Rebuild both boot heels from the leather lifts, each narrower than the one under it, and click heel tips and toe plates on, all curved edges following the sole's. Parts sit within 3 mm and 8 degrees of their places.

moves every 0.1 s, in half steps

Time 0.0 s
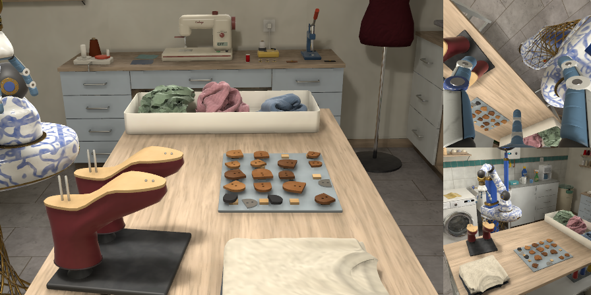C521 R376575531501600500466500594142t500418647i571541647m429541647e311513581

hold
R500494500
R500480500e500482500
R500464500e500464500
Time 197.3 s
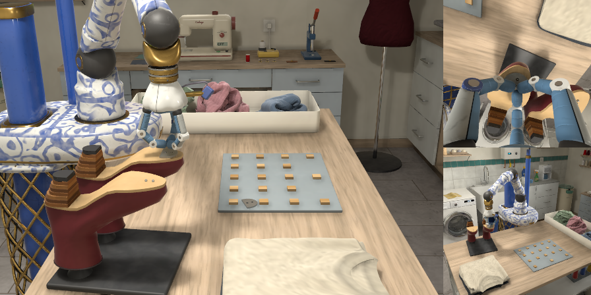C521 R470595507500600500472500404009t500485631i510506629m490506629e441504577

R488472496t500484503i516509503m485509503
R492488497
hold
hold
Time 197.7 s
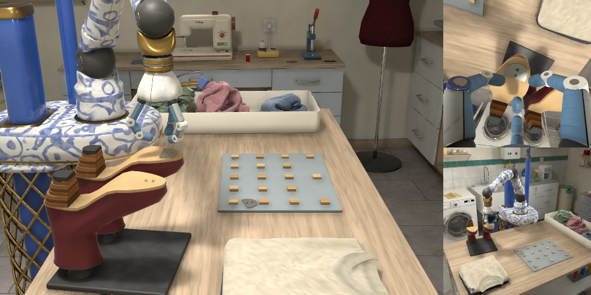C521 R468591506500600500472500404043t500469634i526514632m475514632e439503578

Rt500501499
R502500501t500501499
R512494511
R525490527
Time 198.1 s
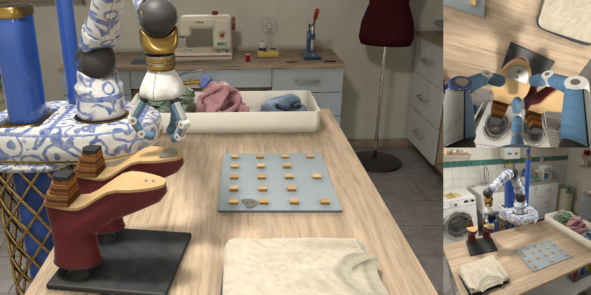C521 R470591508500600500472500404043t500470633i526515632m475515632e440503578

R548490549500498500500
R568496569500494500500
R578510582500494500500
R583526586500494500500
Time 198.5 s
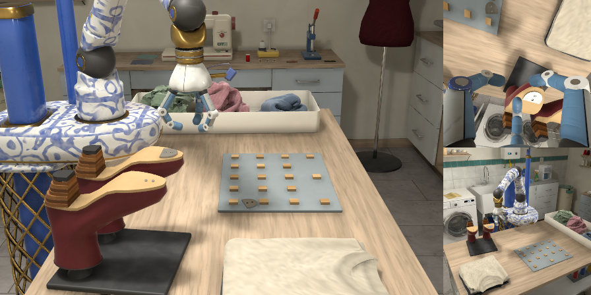C521 R485592524500600500475500403043t500470633i526515632m475515632e442500586

R579548581500494500500
R571566575500494500500
R565582567500494500500
R559592561501492498500
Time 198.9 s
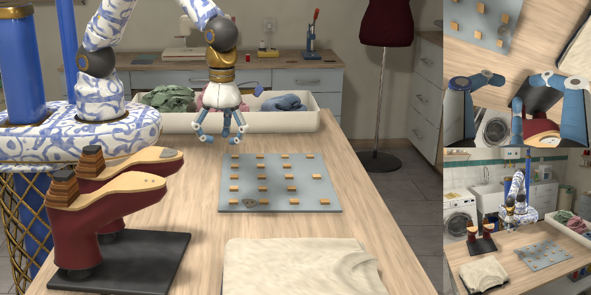C521 R501607540500600500480500402043t500470633i526515632m475515632e451503590

R555598557501492498500e546534492
R552600554501494498500
R550602550500494497500
R546602548498494499500
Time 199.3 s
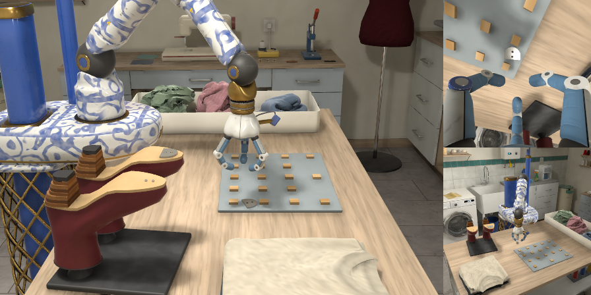C521 R513630551500600500485500401043t500470633i526515632m475515632e463513589

R536596538498494499500
R526586525500496497500
R513562513
R506536505
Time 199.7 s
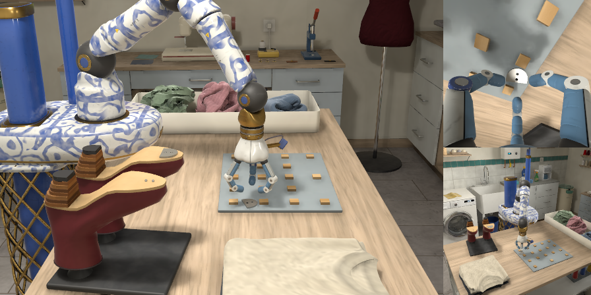C521 R518647557500600500487500401043t500470633i526515632m475515632e473524588

R502516501
hold
hold
hold
hold
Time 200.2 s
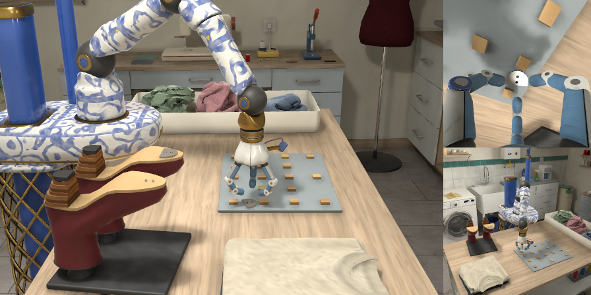C521 R518648557500600500487500401043t500470633i526515632m475515632e473525588

R500508497t500498499i501501500m498501500
R501518496500502500500
R502530494500506500500t500498500
R502534494500506500500
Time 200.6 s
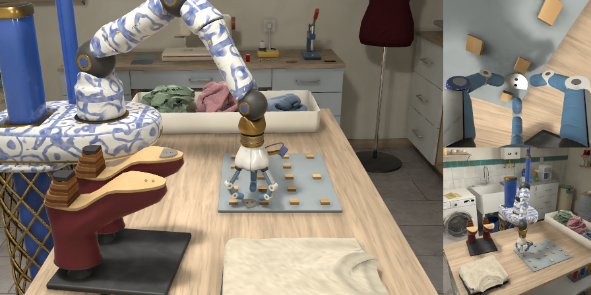C521 R518651556500600500486500401046t500468632i527515632m473516632e475528587

R502528497
R500518500
hold
R500502500
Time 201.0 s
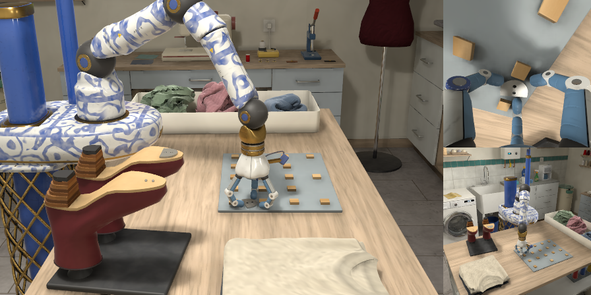C521 R519656555500600500484500401047t500468633i527516632m473516632e476531586

hold
Rt500505500i496498500m504498500
Ri496498501
Rt500504500
Rt500505500i496498501m504498501
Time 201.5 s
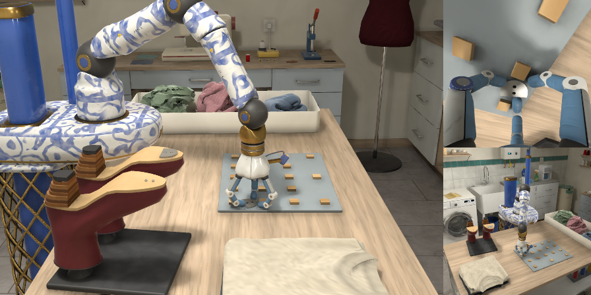C521 R519656555500600500484500401039t500472633i524514632m476514632e477531586

Rt500505500i496497500m504498500
Rt500500499i496497500m499500500
Rt500499500i496497500m499500500
Ri496498500
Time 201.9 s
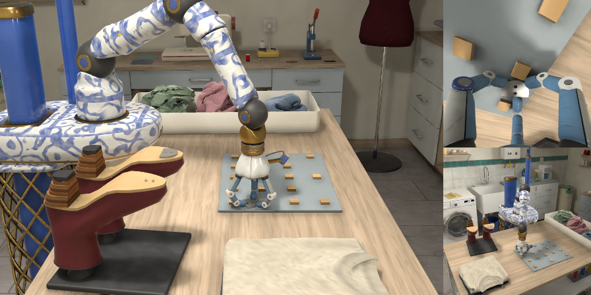C521 R519656555500600500484500401034t500473633i519510632m477514632e477531586

Rt500499500i496498500
Rt500501500i499500500m500499500
Rt500503498i497499498m503498498
Rt500504498i496498497m505497498
hold
Rt500504499
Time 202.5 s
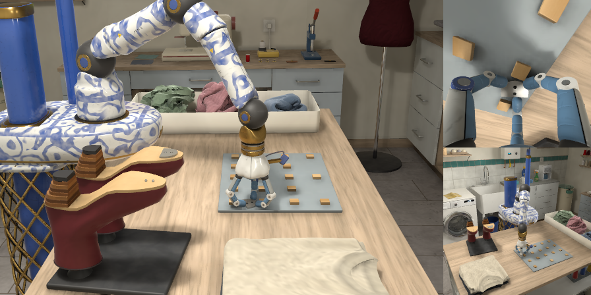C521 R519656555500600500484500401032t500474633i517510632m477513632e477531586

hold
Rt500505498i495497497m506497498
Ri494497497m506496498
R498492499
R497476498
R492450494500502500500
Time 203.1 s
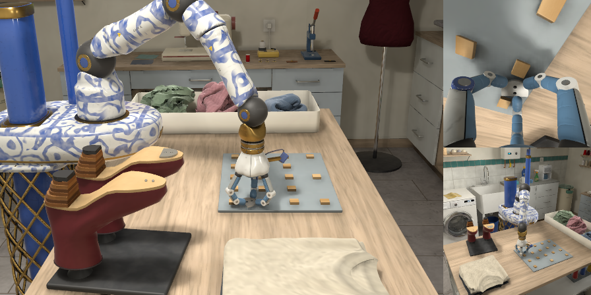C521 R518654555500600500484500401032t500474633i517510632m477513633e476529586

R485418486500504500500
R478398476500508500500
R471392463502512501500
R466394452502512501500
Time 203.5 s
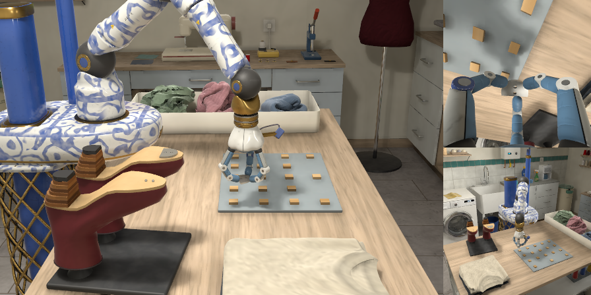C521 R513633550501600500478500402032t500474633i517510632m477513633e466516588

R464394445502512501500
R462396441500514503500t500505497m507496496
R462400438500514503500
R458404433502514501500e458476486
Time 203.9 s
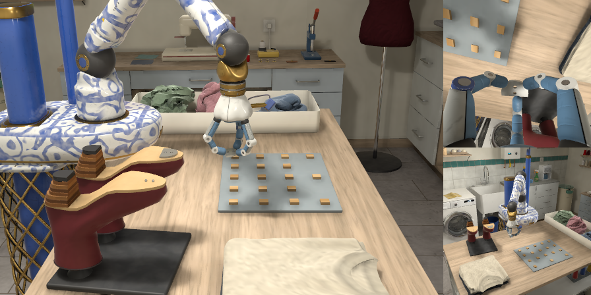C521 R505610537501600500469500405031t500474633i517510632m477513633e456507588

R455408428502514501500e460484480
R449420421502514501500
R444436415502514501500
R438456407500514500500
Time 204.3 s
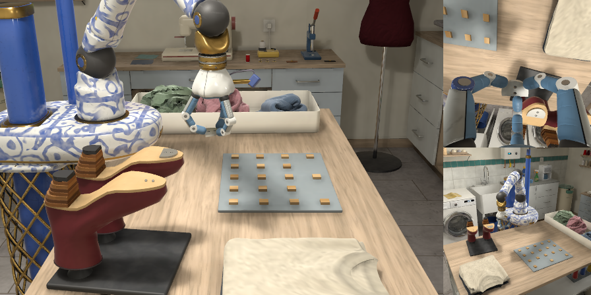C521 R493592520501600501459501409032t500474633i517510632m477514633e449505583

R432478401500514500500
R431492399499514502500
R429500398499514502500
R428504400500514500500
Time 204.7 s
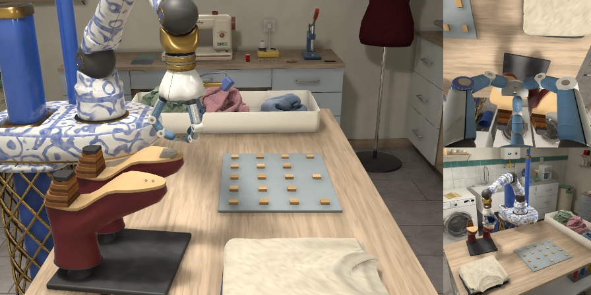C521 R478589498500600501449501414032t500474633i517510632m477514633e446512570

R428506400500512500500
R433514406500512500500
R443522419500510500500
R458524440497506500500
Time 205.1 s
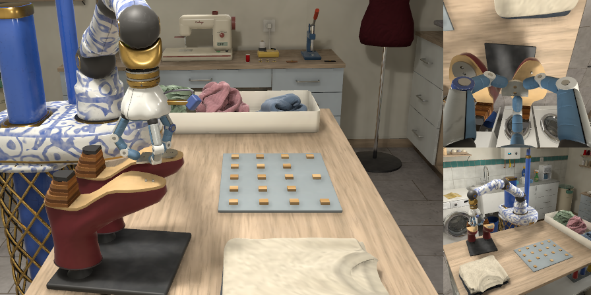C521 R463592478500600503442502419032t500474633i517510632m477514633e441526554

R474518462
R487508480
R496504492500500500500
hold
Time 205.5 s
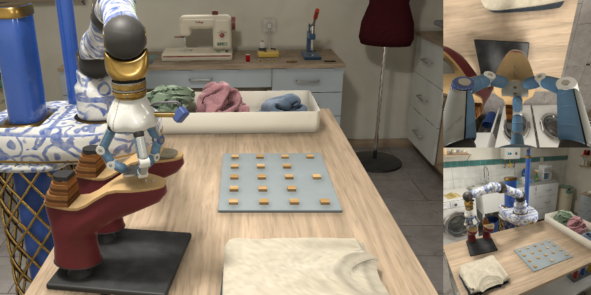C521 R459595472500600502441501419032t500474633i517510632m477514633e439532550

hold
hold
R513502500500502503500
R527506498500502507500
